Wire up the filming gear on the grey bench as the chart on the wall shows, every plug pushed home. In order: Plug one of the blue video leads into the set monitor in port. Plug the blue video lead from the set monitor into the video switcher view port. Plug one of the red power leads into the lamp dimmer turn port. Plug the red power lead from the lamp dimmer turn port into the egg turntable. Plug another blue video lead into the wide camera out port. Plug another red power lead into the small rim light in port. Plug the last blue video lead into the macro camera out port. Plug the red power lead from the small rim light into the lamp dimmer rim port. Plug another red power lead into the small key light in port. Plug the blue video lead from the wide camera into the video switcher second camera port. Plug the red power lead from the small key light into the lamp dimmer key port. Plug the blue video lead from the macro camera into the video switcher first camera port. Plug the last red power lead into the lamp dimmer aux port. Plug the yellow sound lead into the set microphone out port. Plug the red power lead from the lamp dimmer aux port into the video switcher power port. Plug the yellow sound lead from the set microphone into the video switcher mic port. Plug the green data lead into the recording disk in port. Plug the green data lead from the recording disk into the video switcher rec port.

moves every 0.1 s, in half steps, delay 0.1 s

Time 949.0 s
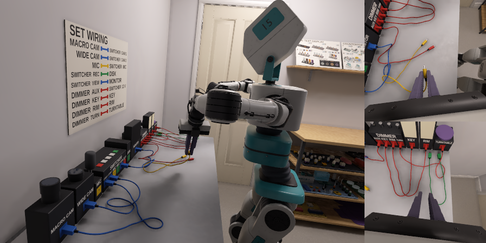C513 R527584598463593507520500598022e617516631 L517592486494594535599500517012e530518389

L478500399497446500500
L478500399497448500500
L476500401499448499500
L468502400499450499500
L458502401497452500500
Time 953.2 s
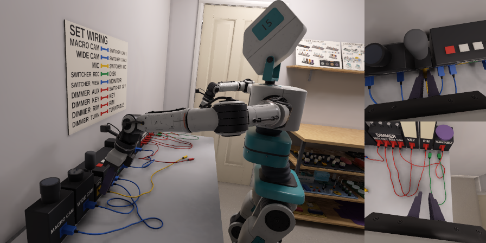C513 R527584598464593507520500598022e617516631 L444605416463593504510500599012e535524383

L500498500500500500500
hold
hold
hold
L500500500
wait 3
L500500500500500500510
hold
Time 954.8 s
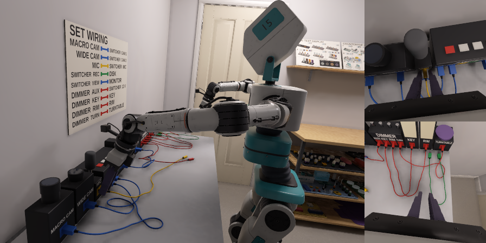C513 R527584598464593507520500598022e617516631 L444604416464593504510500599022e535524383

L542452538500526500500
L552462558500540500500
L556480573499552499500
L556492581500556497500
L556496584500558497500
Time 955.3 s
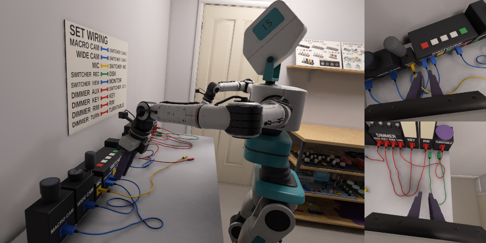C513 R528584598464593507520500598022e617516631 L456594427466593513538501593022e542523378

L556498584501558499500e496496504
L557498583501558499500e491490508
L557496583499558499500
L559496582499556499500
L559498582501556499500
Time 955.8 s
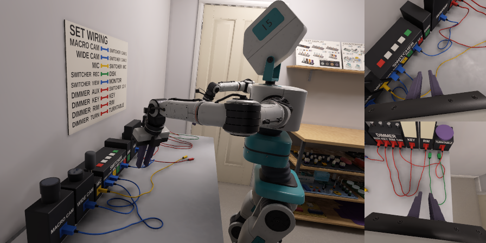C513 R528584598464593507520500598022e617516631 L471593450479593528581501559022e540522379

L559498579501558499500
L559496579500558500500
L559496579500556500500e465488536
L559498579500556500500
L558496577500556500500
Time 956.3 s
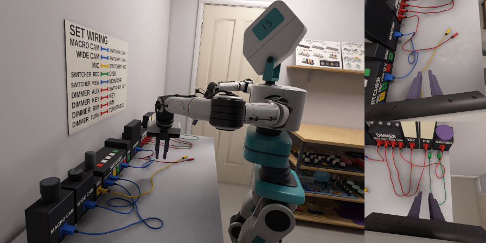C513 R527584598464593508520500598022e616516631 L488593472497594535600500508022e532521387

L558496577499556499500
L556496576499558499500
L558498574500558500500e459496568
L558498574500556500500e461494574
L558496574500556500500e464494583
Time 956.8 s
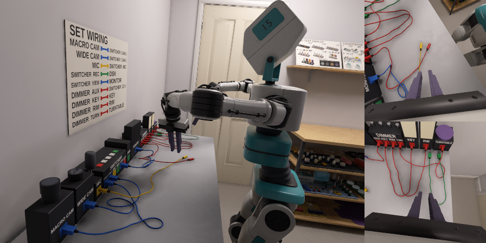C513 R527584598464593508520500598022e616516631 L504592494516594530589500455022e520519403

L558498574500556500500e468498587
L554508570501546499500e475504581
L548520567501534499500
L539526553501520501500
L526524536501508501500
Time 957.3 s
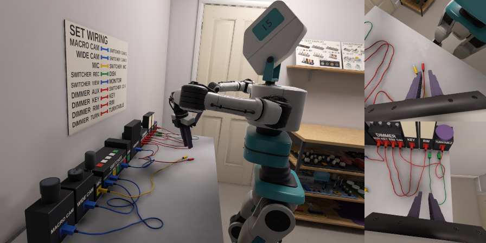C513 R528584598464593508520500598022e616516631 L518593511527594521562499421022e512520426

L513516518
hold
L501502501
hold
hold
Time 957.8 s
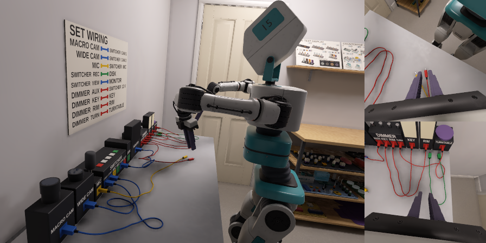C513 R527584598463593507520500598022e617516631 L523597518528594519556500417022e511522432

L499506499
L499518499
L499530499
L499538499
L499544499e498518504
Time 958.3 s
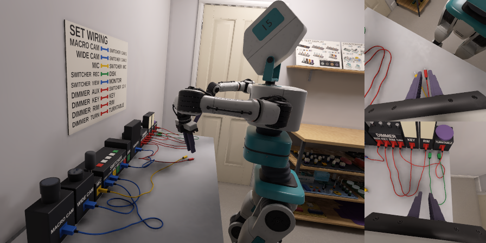C513 R527584598464593507520500598022e617516631 L523602518528594519557500418022e511524432

L499546499e500516506
L499540499
L500530500
L500520500
L500516500
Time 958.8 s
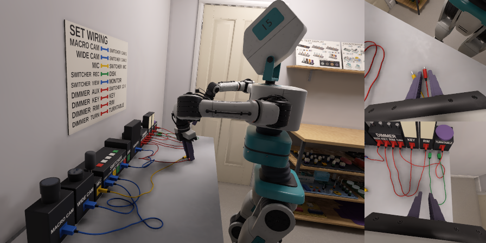C513 R527584598464593507520500598022e617516631 L522612518528594519556500417022e511529433

L499510501
hold
hold
L499506501500498500478
hold
hold
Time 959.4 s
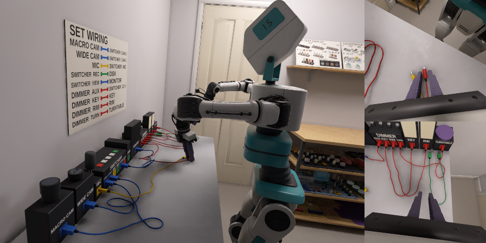C513 R528584598463593507520500598022e617516631 L523613518528594519557500418021e511530433

hold
hold
hold
L500502500
L500488500
L499468499500498500500
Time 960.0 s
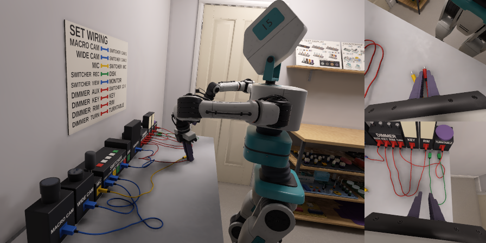C513 R528584598463593507520500598022e617516631 L522613518528594519557500418011e511530433

L492438494500490500500
L482422486500476500500e506452465
L467432478500458500500
L456450472499444499500
L450464467500438497500
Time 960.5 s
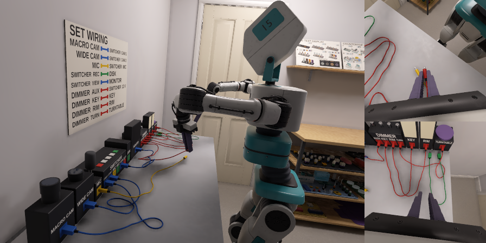C513 R527584598463593507520500598022e617517631 L519600516524594523568501426011e512521425

L447472464500436500500e519476443
L446478463500434500500e520476450
L446482463500434500500e521478455
L447486461500434500500
L446488460499434501500
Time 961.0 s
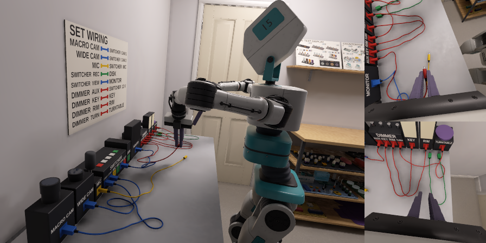C513 R528584598464593507520500598022e617516631 L504590505505594534599500485011e517515410

L446492460497434500500
L446498460499434499500
L447502458500434500500e511488485
L446506457500434500500e508488491
L447510458500434500500e503492497
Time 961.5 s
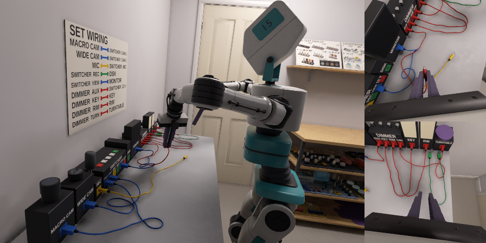C513 R527584598464593507520500598022e617516631 L489589494484594530589500546011e521512403

L449514457499432501500
L449518454499432501500
L447520456500434500500
L446526457500436500500
L444532461499440501500e487504522
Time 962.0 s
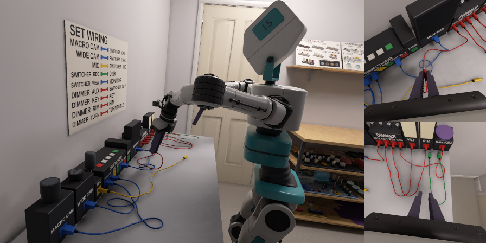C513 R528584598463593507520500598022e617516631 L476592483470594517549500587011e521512404

L444542472499456501500e484512527
L444544485501474501500e483520529
L456538496
L473524503501498501500
L489510502
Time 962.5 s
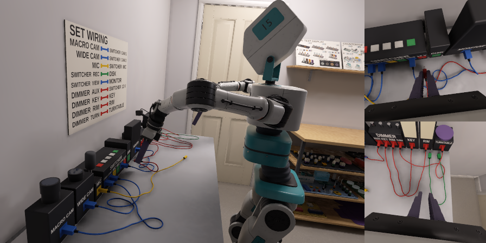C513 R527584598464593507520500598022e617516631 L460604476466594504510500599011e517516411

L496502501
hold
hold
L501500501
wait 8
L487500498500500503500
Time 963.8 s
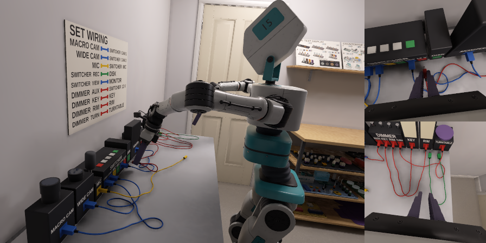C513 R527584598464593507520500598022e617516631 L458605476466594504510500599011e516517412

L478500496501500507500
L477500499
L482500500
L484500503
L484500500499500501500
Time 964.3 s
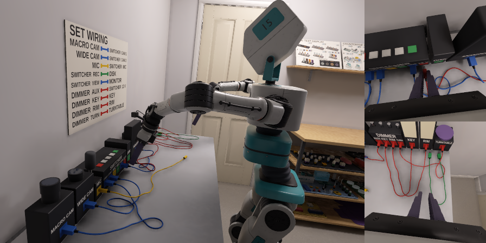C513 R527584598464593507520500598022e617516631 L454605476463593504510500599011e516518413

L484500500
L484498500
L476498503
L466498504
L469498504
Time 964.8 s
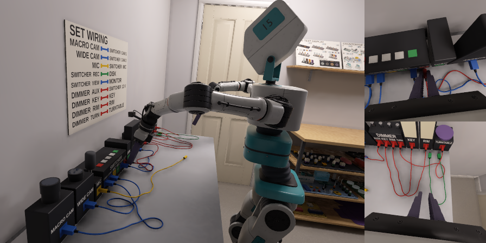C513 R528584598463593507520500598022e617516631 L451605476464593503510501599011e515518415

L479498503
L493498501
L503500500
L506500500
hold
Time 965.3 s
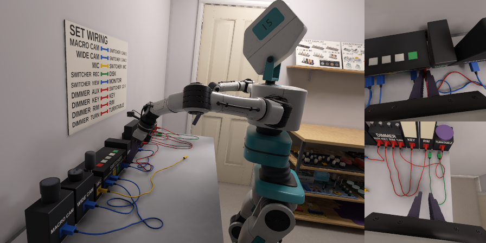C513 R527584598464593507520500598022e617516631 L450605476463593503510501599011e515519415

hold
L500500500500500500500
hold
hold
hold
L501500499500500500510
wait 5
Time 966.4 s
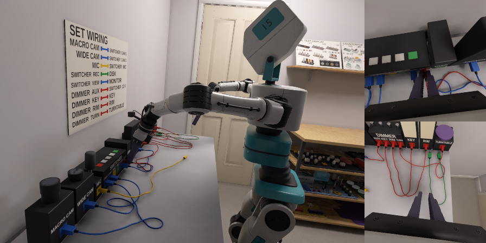C513 R527584598464593507520500598022e617516631 L450605476462592504510500599011e515519414

hold
hold
R500500500500502500500 L500498500
R502504506499508499500 L506486500
R506506510499518496500 L514472501
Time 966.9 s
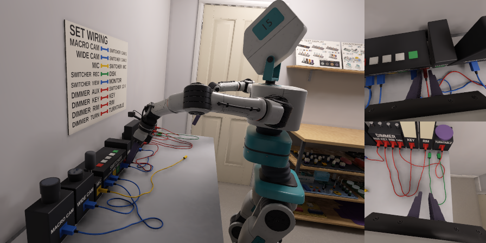C513 R528584598464593508521500598022e616516631 L450605476462593503510500599021e515519414

R512512519498536491500 L531458510501512499500
R517518528495554486500 L547452523500528497500
R522522534491564484500 L554464537499544499500
R522524534490568485500 L559482546499554499500
R522524534488570487500e483496496 L561492551500560497500e506494489
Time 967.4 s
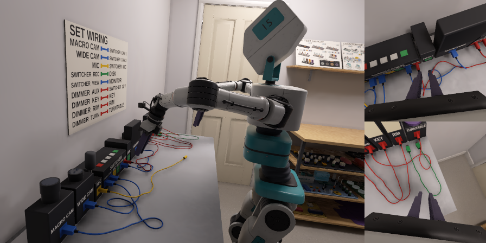C513 R531588604477596515556500583022e612516631 L459595481464593511529500596021e518515409

R522524531487570488500e490496498 L562494552500560497500
R521522530484568490500 L562496552499560499500
R521524530482568492500 L562496552499562499500
R517520528483564493500 L563496551499562499500
R513518523486556496500 L565496549499560499500
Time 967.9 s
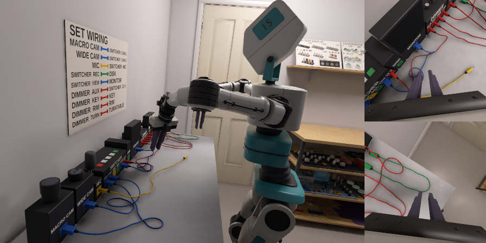C513 R538595614498600507597500524022e610517630 L478593496478593529581501559021e519514408

R509514516489542499500 L564496548499560499500
R506510510493528501500 L562496546501562499500e490502525
R502504506496514501500 L564496548501562499500
L562496546500560500500
R500500500 L564498545497560500500
